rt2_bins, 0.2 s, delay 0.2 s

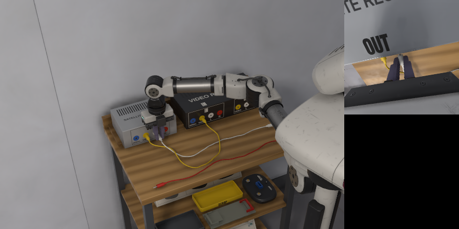R 849 74 45, 0 0 -100, -29 -96 0, 11. Base. Camera -251 875 1143, 63 -50 -59, -65 -76 -5

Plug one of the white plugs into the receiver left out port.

0 132 127 128 128 128 128 255 128 128 128
